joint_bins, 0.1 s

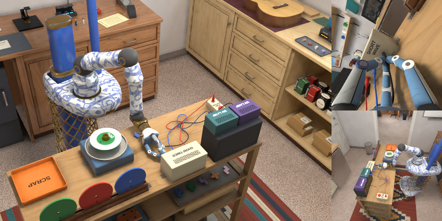R joints -16 57 -5 119 -157 72 1, 647 30 41, 97 -18 -18, -18 3 -98, 2, tips 0 -11 147, 8 2 146, -7 2 146. Torso joints 541. Base. Camera 1575 -841 1385, -55 53 -64, 66 75 5

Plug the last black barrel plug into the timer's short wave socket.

128 128 128 127 128 127 128 5 128 128 128 128 128 128 128 128 128 128 128 128 128
